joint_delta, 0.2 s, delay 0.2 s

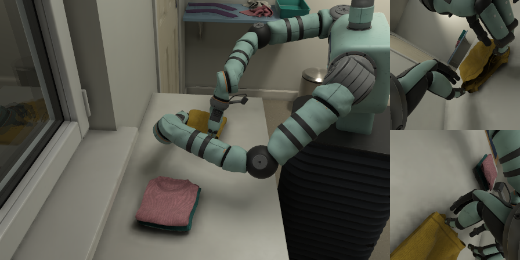R joints 94 3 -86 69 90 -66 12, 441 189 851, 27 -30 -91, 0 95 -31, 20, tips 13 23 105, 18 55 106, 3 56 105. L joints 39 36 -11 73 128 -91 -58, 548 191 858, 20 -45 -87, 2 89 -45, 20, tips 13 -23 104, 18 -55 105, 3 -55 105. Torso joints 231. Base. Camera 200 1105 1542, 25 -78 -58, -95 -32 1

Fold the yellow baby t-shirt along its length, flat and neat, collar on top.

R473547511561449555508504t500498500i500501500m500501500 L517520463551432516558504t500502500i500498500m500497500 B500500500
